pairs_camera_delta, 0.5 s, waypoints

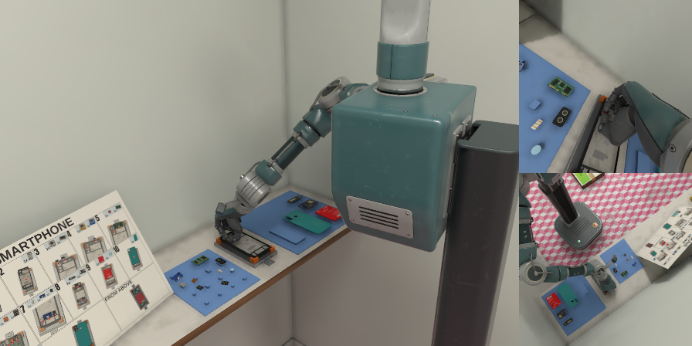R -88 195 1385, 6 91 41, -70 -26 66, 0, tips 17 35 106, 19 55 109, 7 45 64, -10 42 57, -22 41 52. Base. Camera 1630, -5 -91 -41

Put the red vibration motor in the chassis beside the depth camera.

position x=+3 y=+3 z=+9 rotation rx=+0.1 ry=+0.0 rz=+0.1 grip=+1 thumb thumb_x=+1 thumb_y=+4 thumb_z=-2 index index_x=+1 index_y=-3 index_z=-2 middle middle_x=+0 middle_y=+0 middle_z=+1 ring ring_x=+0 ring_y=-1 ring_z=+0 little little_x=+1 little_y=-1 little_z=+0 | base forward=+0 left=+0 turn_left=+0.0
